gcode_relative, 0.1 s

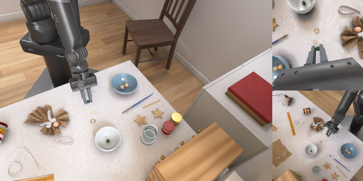R 432 397 71, 34 26 -90, 61 -79 0, 14. Camera 889 613 787, -63 -1 -78, -17 98 13

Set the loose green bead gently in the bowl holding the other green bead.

G91 G1 X15.1 Y14.1 Z6.5 A0.3 B-0.3 C1.2 S0.0
